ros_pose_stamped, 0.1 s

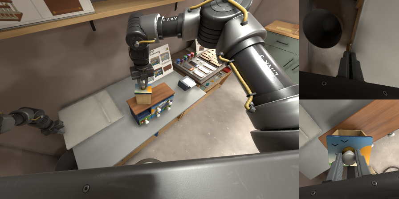R 538 0 369, 0 0 -100, 19 -98 0, 26. L 436 634 16, 0 0 -100, 53 -85 0, 3. Base. Camera 123 -5 795, 59 -5 -81, -8 -100 0
right_pose: {position: {x: 0.5380, y: 0.0004, z: 0.3687}, orientation: {x: 0.996, y: 0.093, z: 0.001, w: 0.000}}
right_gripper: {position: 0.0263}
left_pose: {position: {x: 0.4359, y: 0.6336, z: 0.0161}, orientation: {x: -0.961, y: -0.278, z: 0.000, w: 0.001}}
left_gripper: {position: 0.0028}
base: {forward: 0.0000, left: 0.0000, turn_left: 0.000}

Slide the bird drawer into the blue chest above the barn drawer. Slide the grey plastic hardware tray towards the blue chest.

right_pose: {position: {x: 0.5382, y: 0.0003, z: 0.3710}, orientation: {x: 0.987, y: 0.163, z: 0.001, w: 0.000}}
right_gripper: {position: 0.0000}
left_pose: {position: {x: 0.4461, y: 0.6185, z: 0.0158}, orientation: {x: -0.960, y: -0.280, z: 0.000, w: 0.000}}
left_gripper: {position: 0.0003}
